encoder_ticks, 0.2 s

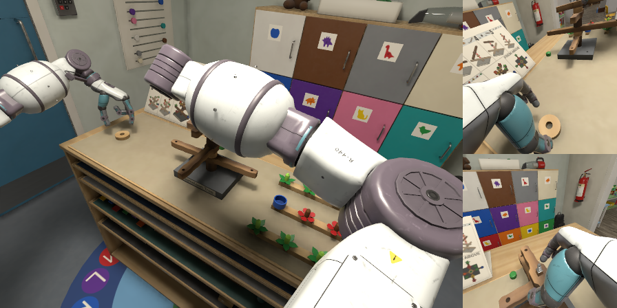R joints 138 23 -84 104 -125 97 -48, 819 68 239, 38 36 -85, 69 -72 0, 42, tips 21 15 153, 21 101 155, 9 55 86. L joints 111 56 -55 56 108 -89 -44, 835 526 77, -19 -17 -97, -67 74 0, 46, tips 21 -13 153, 22 -103 155, 9 -54 92. Torso joints 270. Base. Camera 277 -255 572, 73 34 -59, 46 -88 7
3621,2312,1089,3227,628,3156,1504,42,21,15,153,21,101,155,9,55,86,3314,2687,1419,2684,3273,1036,1547,46,21,-13,153,22,-103,155,9,-54,92,270,0,0,2048

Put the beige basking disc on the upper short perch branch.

3627,2317,1095,3232,635,3162,1502,41,21,16,153,21,100,155,9,54,92,3302,2690,1421,2693,3274,1045,1547,45,21,-13,153,22,-103,155,9,-54,93,270,0,0,2048
